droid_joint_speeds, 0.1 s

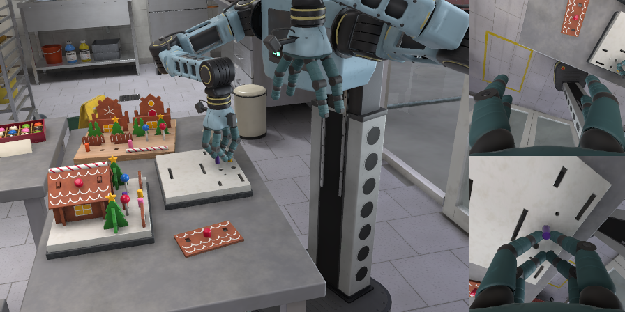R joints 70 23 -87 116 -108 94 81, 337 -15 64, -1 -1 -100, -98 -18 1, 6, tips 19 -12 131, 19 11 131, -19 5 130, -19 -7 130. L joints 109 80 -79 120 -72 113 -46, 358 329 300, 0 0 -100, 0 -100 0, 112, tips 19 66 131, 19 -66 131, -19 -66 131, -19 66 131. Torso joints 677. Base. Camera 916 945 563, -49 -77 -41, -83 56 -4

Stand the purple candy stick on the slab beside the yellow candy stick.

[-0.03, 0.00, -0.04, -0.02, -0.05, -0.04, -0.01, 1.00, 0.000, 0.000, 0.000, 0.000, 0.000, 0.000, 0.000, 0.000, 0.000, 0.000, 0.000, 0.000, 0.00, 0.00, 0.00, 0.00, 0.00, 0.00, 0.00, 0.00, 0.000, 0.000, 0.000, 0.000, 0.000, 0.000, 0.000, 0.000, 0.000, 0.000, 0.000, 0.000, 0.000, 0.000, 0.000, 0.00]
